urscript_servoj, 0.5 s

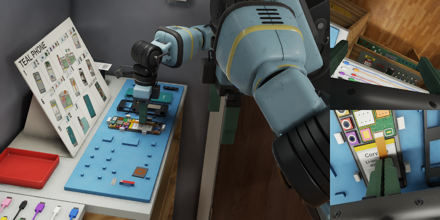R joints 119 79 -93 117 -91 87 53, 422 -405 37, 0 1 -100, -26 -97 -1, 2. L joints 159 40 -82 115 -46 105 -97, 330 157 335, 0 0 -100, 0 100 0, 110. Torso joints 379. Base. Camera 538 923 744, -12 -88 -45, -99 10 7
servoj([2.0750, 1.3832, -1.6161, 2.0480, -1.5879, 1.5180, 0.9241]) # right
rq_move(250) # right
servoj([2.7829, 0.6970, -1.4263, 2.0003, -0.8036, 1.8404, -1.6870]) # left
rq_move(0) # left
set_torso([0.379])
set_base([0.000, 0.000, 0.0000])

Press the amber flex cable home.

servoj([2.1256, 1.3819, -1.6936, 2.0473, -1.5937, 1.4872, 0.9249]) # right
rq_move(255) # right
servoj([2.7851, 0.6953, -1.4253, 1.9965, -0.8026, 1.8428, -1.6875]) # left
set_torso([0.378])
set_base([0.000, 0.000, 0.0001])
